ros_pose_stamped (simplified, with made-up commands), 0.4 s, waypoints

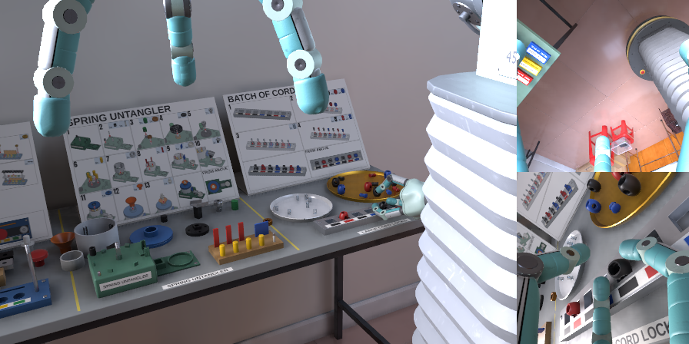R 82 -520 42, 43 -85 -31, -13 27 -95, 35, tips 0 -22 146, 25 12 146, -24 12 146. L 538 262 496, 0 0 -100, 0 -100 0, 142, tips 0 82 147, 71 -41 147, -71 -41 147. Base. Camera 536 581 553, -12 -93 -34, -99 15 -5
right_pose: {position: {x: 0.0821, y: -0.5198, z: 0.0420}, orientation: {x: -0.184, y: 0.787, z: -0.573, w: 0.136}}
right_gripper: {position: 0.0353}
right_thumb: {thumb_x: 0.0000, thumb_y: -0.0225, thumb_z: 0.1462}
right_index: {index_x: 0.0246, index_y: 0.0120, index_z: 0.1458}
right_middle: {middle_x: -0.0243, middle_y: 0.0122, middle_z: 0.1464}
left_pose: {position: {x: 0.5381, y: 0.2624, z: 0.4961}, orientation: {x: 1.000, y: 0.000, z: -0.001, w: 0.001}}
left_gripper: {position: 0.1421}
left_thumb: {thumb_x: 0.0000, thumb_y: 0.0820, thumb_z: 0.1466}
left_index: {index_x: 0.0711, index_y: -0.0411, index_z: 0.1465}
left_middle: {middle_x: -0.0711, middle_y: -0.0410, middle_z: 0.1465}
base: {forward: 0.0000, left: 0.0000, turn_left: 0.000}

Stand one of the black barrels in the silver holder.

right_pose: {position: {x: 0.0778, y: -0.5114, z: 0.0606}, orientation: {x: -0.182, y: 0.792, z: -0.565, w: 0.138}}
right_gripper: {position: 0.0432}
right_thumb: {thumb_x: 0.0000, thumb_y: -0.0226, thumb_z: 0.1462}
right_index: {index_x: 0.0280, index_y: 0.0193, index_z: 0.1465}
right_middle: {middle_x: -0.0267, middle_y: 0.0179, middle_z: 0.1462}
left_pose: {position: {x: 0.5382, y: 0.2615, z: 0.4963}, orientation: {x: 1.000, y: 0.000, z: -0.001, w: 0.000}}
base: {forward: -0.0001, left: 0.0000, turn_left: 0.001}
